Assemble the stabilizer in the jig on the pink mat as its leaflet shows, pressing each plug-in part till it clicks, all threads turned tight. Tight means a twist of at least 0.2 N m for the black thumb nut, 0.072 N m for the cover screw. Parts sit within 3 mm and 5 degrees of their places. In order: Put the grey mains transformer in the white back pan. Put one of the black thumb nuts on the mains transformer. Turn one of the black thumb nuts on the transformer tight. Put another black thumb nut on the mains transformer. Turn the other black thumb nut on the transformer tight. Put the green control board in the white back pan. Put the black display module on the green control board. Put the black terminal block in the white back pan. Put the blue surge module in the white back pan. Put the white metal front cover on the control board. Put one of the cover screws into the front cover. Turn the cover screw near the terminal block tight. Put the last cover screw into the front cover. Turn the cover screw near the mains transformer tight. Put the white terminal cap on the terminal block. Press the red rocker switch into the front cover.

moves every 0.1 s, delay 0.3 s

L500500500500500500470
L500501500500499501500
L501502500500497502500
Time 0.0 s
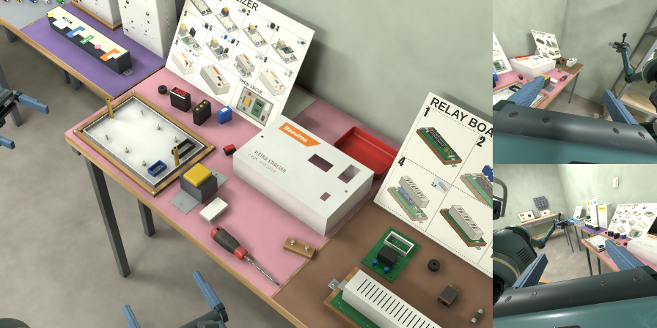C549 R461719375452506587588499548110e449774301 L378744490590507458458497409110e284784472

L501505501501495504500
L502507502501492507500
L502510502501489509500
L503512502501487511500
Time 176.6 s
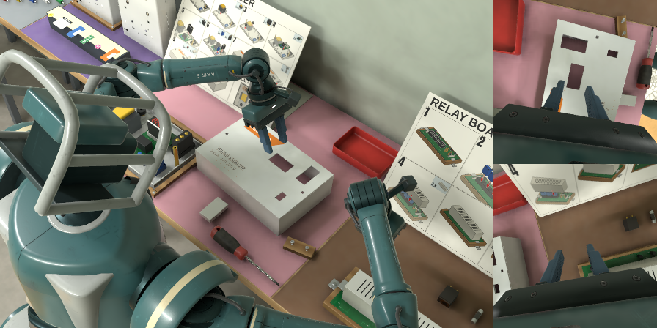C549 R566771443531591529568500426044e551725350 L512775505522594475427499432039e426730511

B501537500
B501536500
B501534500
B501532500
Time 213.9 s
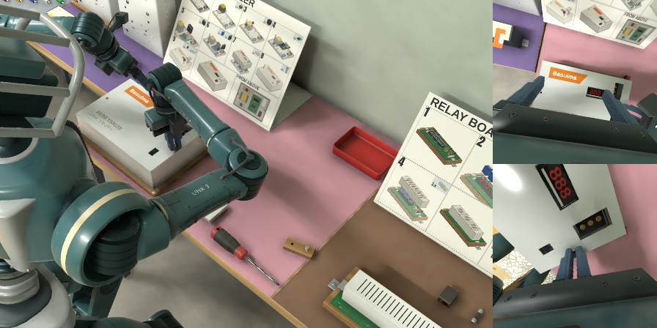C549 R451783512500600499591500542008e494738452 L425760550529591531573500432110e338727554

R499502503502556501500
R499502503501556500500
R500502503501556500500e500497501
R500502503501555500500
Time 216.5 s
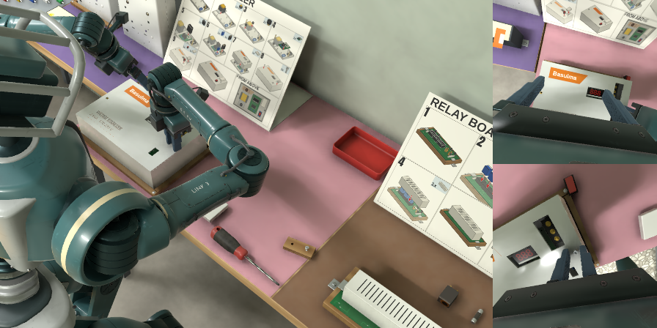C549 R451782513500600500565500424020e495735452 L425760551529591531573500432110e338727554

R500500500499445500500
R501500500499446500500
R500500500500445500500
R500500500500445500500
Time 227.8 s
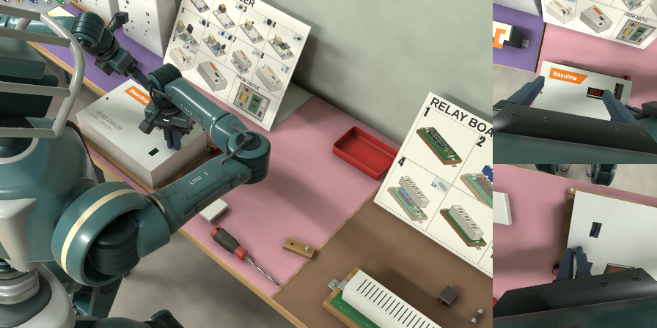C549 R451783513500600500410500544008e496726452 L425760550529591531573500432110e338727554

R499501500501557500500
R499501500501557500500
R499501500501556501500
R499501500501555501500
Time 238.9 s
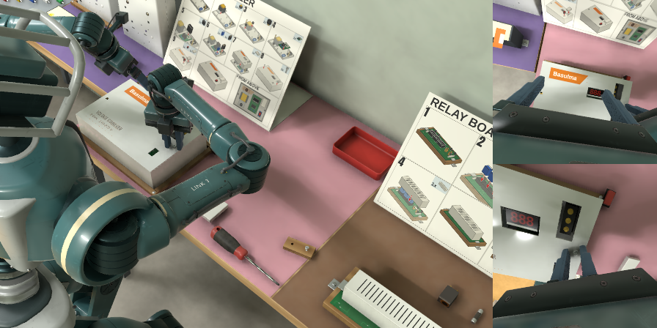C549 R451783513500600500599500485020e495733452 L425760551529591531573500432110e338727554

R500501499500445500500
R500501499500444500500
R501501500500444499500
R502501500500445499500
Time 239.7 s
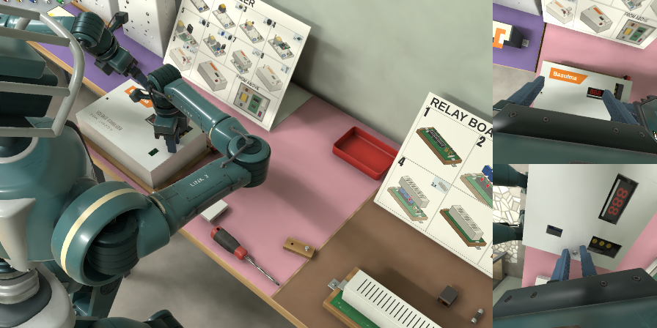C549 R451783513500600500509500600020e496728452 L425760551529591531573500432110e338727554

R499501500500444500500e499501501
R499501500500444500500
R500501499499444500500
R500501500500445500500
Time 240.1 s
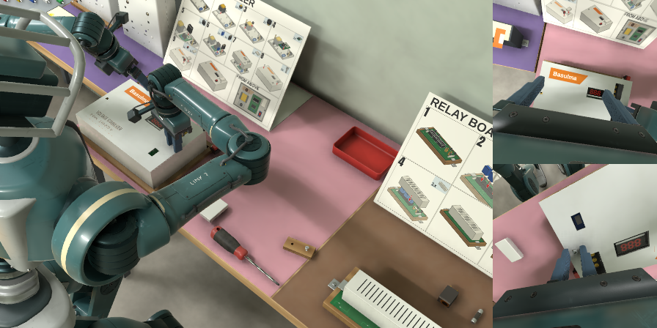C549 R451783513500600500433500574020e496726452 L425760551529591531573500432110e338727554

R500501500500445500500
R500501499500449499500
R501501500500467499500
R501501500499487500500
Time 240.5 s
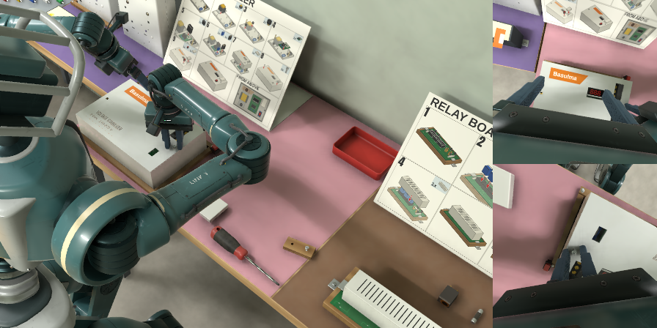C549 R451783513499600500400499502020e496726452 L425760551529591531573500432110e338727554

hold
hold
hold
R501501500500501499480
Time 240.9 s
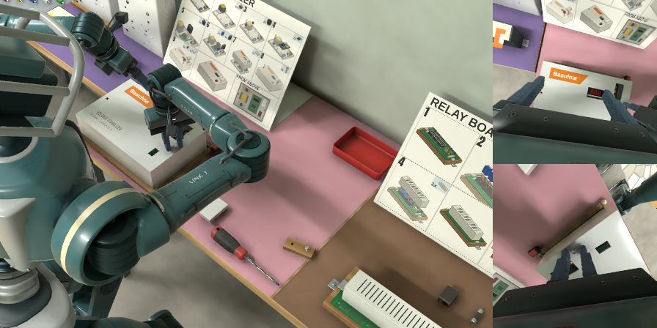C549 R451783513500600500407500463020e496725453 L425760551529591531573500432110e338727554

hold
R501501500
hold
hold
hold
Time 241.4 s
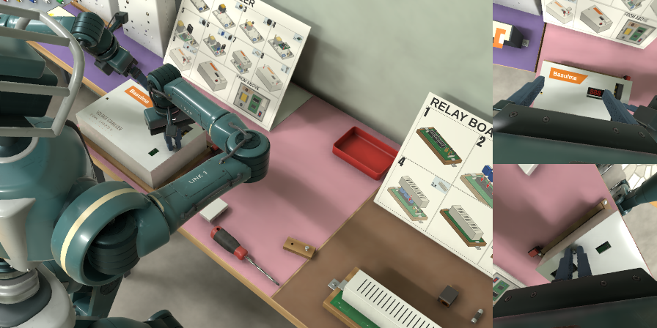C549 R451783513500600500407500463009e496725453 L425760550529591531573500432110e338727554

R500501500500513500500
R500501500500534500500
R500501500500550500500
R500501500500555500500
R499501500501557500500
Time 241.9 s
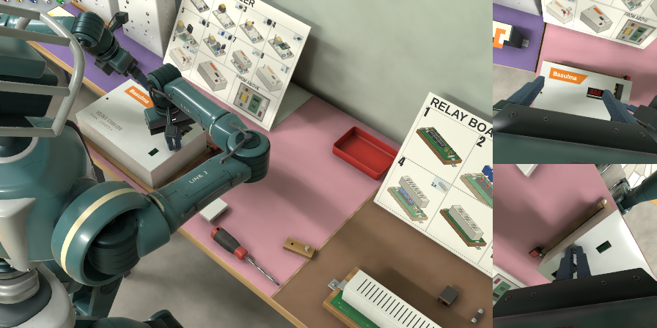C549 R451783513500600500405500469008e496725453 L425760550529591531573500432110e338727554

R499501500501556500500
R499501500500556500500
R499501500500556501500
R499501500501556500500
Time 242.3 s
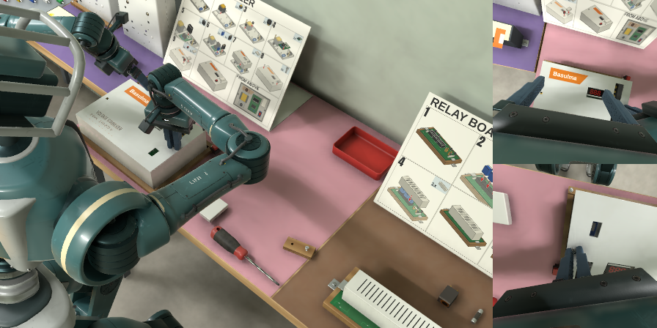C549 R451783513500600500410500544008e496726453 L425760550529591531573500432110e338727554

R499501500501555500500
R499501500500556500500
R499501500500557501500
R499501500501556501500
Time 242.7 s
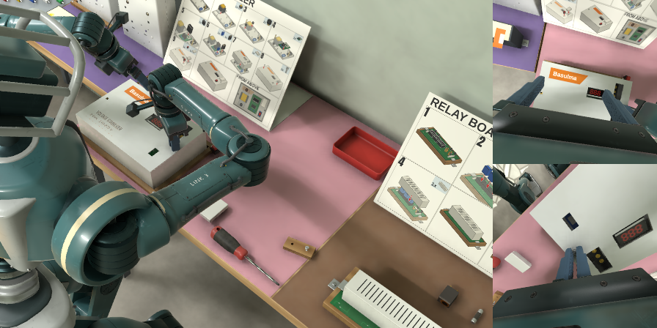C549 R451783513500600500470500595008e496727452 L425760550529591531573500432110e338727554

R499501500501556500500
R499501500500556500500
R499501501500556500500
R499501501501556500500
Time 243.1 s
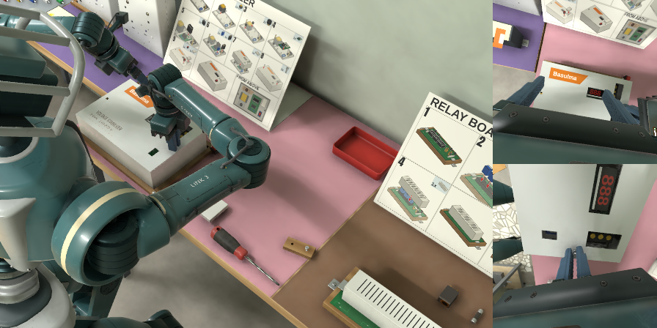C549 R451783513500600500550500587008e496729452 L425760550529591531573500432110e338727554

R499501501501556500500
R499501501501556500500
R499501501501556500500
R499501501501555500500
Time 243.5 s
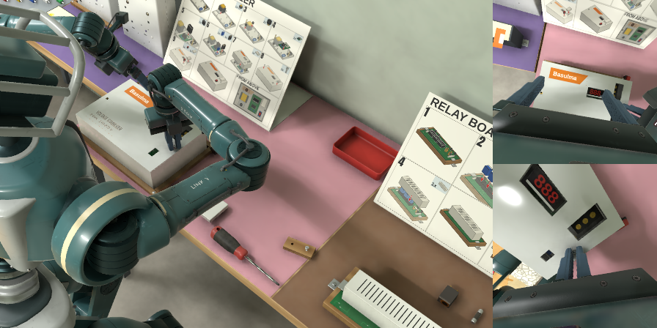C549 R451783513500600500597500523008e495731452 L425760550529591531573500432110e338727554

R499501501500556500500
R499501501500556500500
R499501501501556500500
R499501501501543500500
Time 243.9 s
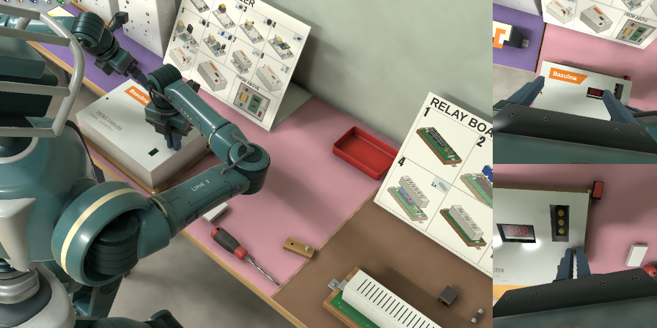C549 R451783513500600500584500445008e495733452 L425760550529591531573500432110e338727554

R500501501501523501500
hold
hold
R500501501500512500500
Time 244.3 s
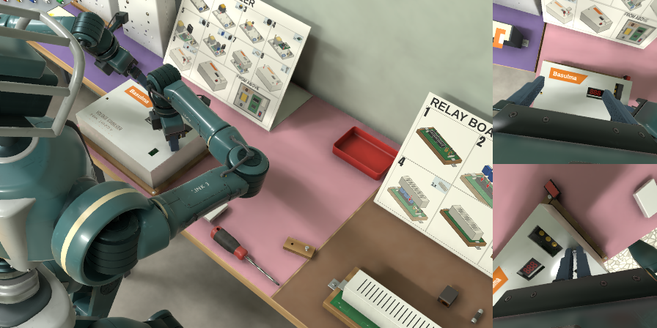C549 R451783513501600500524500403008e494736452 L425760550529591531573500432110e338727554

R500501501500524500500
R500501501500529500500
R500500501500527500500
R500500500500517500500
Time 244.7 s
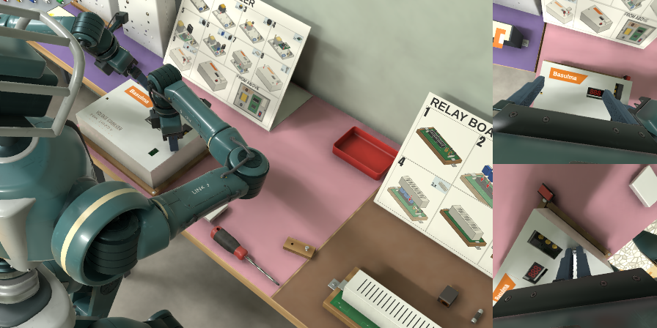C549 R451783513500600500512500401008e494736452 L425760550529591531573500432110e338727554

hold
hold
hold
R500500500500500500512
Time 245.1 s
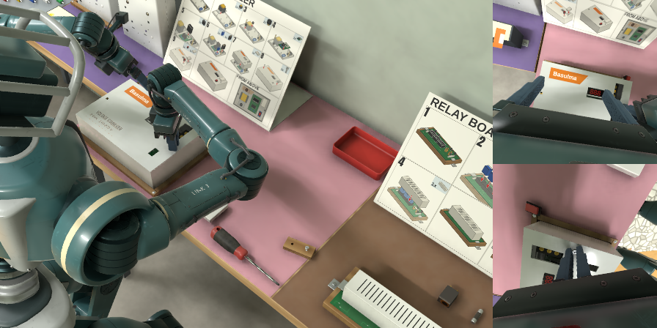C549 R451783513500600500478500403008e494738452 L425760551529591531573500432110e338727554

hold
hold
hold
hold
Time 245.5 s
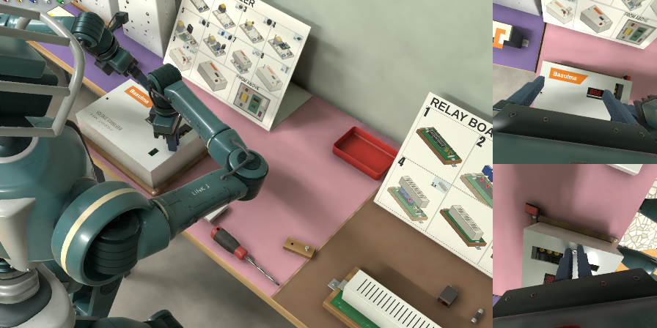C549 R451783513500600500477500403015e494738452 L425760551529591531573500432110e338727554

hold
R500496500
R500492500
R500485500
R501480499500500500506
R507478494500502500500e508485496
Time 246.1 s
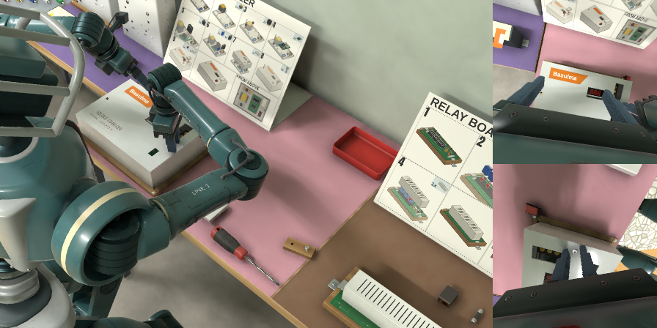C549 R451783513500600500477500403020e494738452 L425760551529591531573500432110e338727554

R515481488500504500500e515482488
R524488481500507500500
R531495474500509500500
R537500469499510500500
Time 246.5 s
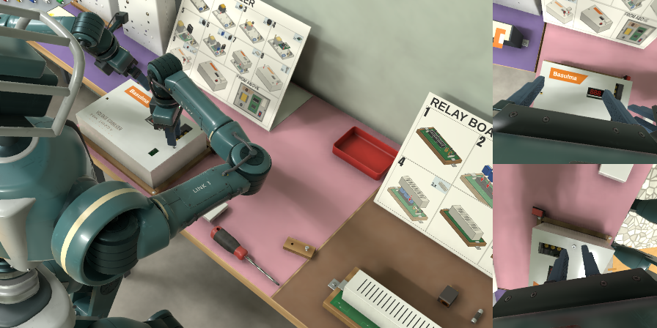C549 R452775512500600500476500403026e495733452 L425760551529591531573500432110e338727554

R541502466499511500500
R542503465500511500500
R541504466500511500500
R541504466499512500500
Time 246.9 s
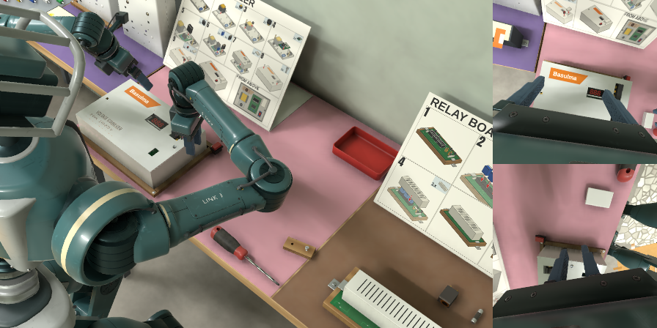C549 R467772500500600500462500407026e505731439 L425760551529591531573500432110e338727554

R542503465499512500500
R542503465500512500500
R541503466500511500500
R541503466499511500500
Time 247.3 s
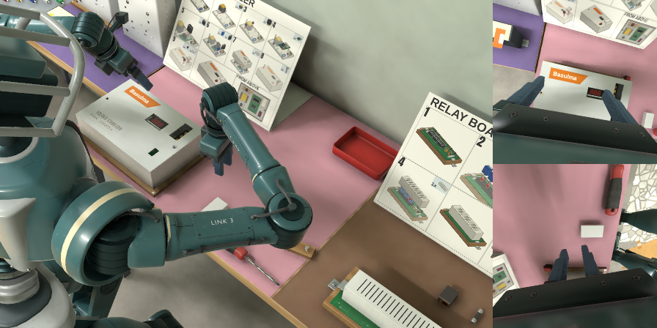C549 R485773485500600500447500415026e513732419 L425760551529591531573499432110e338727554

R542503465499512500500
R542504466500511500500
R541504467500511500500
R541504467500511500500
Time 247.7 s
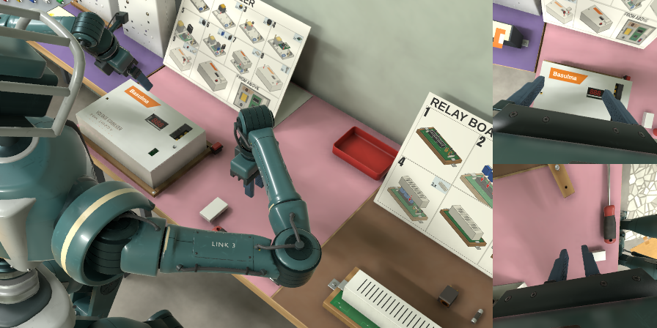C549 R502775470500600500433500426026e515731398 L425760551529591531573500432110e338727554

R539504468500511499500
R534506472499509499500
R524508480499507500500
R515508488
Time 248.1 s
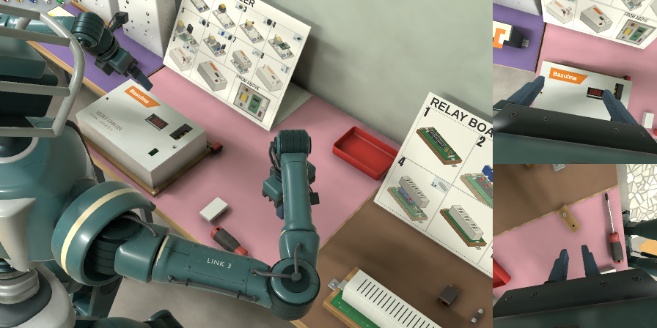C549 R520776455499600501422500438026e514729382 L425760551529591531573500432110e338727554

R507507494500502499500
R503504497
hold
hold
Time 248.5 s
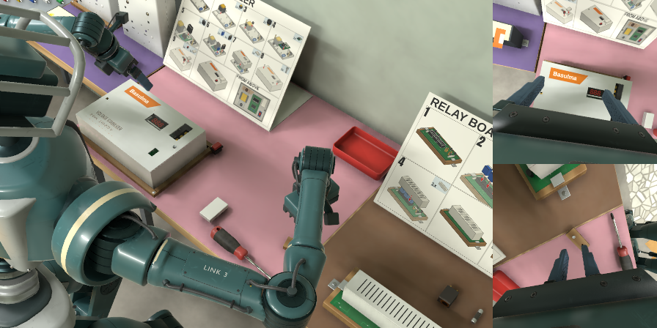C549 R529779448500600500417500445026e511728375 L425760551529591531573500432110e338727554

hold
R500503501
R500507501
R500512500
R500517500
R500520500
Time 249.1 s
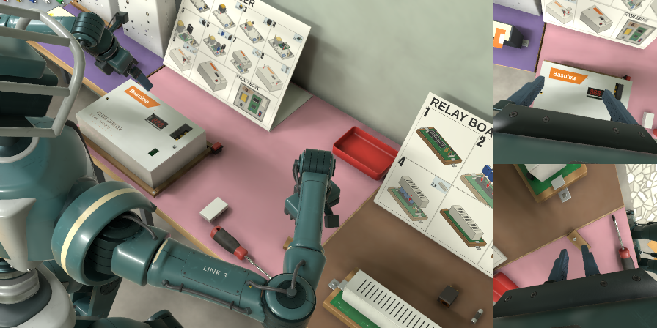C549 R530780447500600500416500445026e511728374 L425760551529591531573500432110e338727554

R500520500
R500519500
R500518500
R499516500
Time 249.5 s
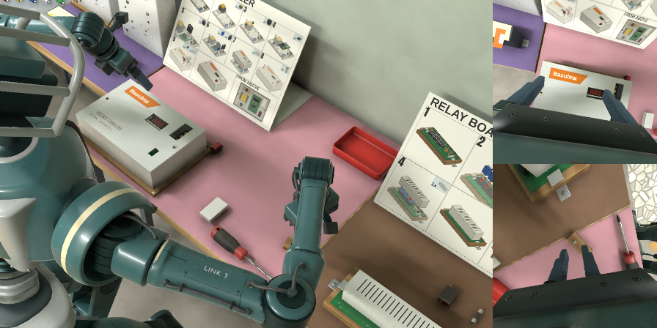C549 R530787447500600500416500445026e511730375 L425760550529591531573500432110e338727554

R499512500
R500508500
R500505500
hold
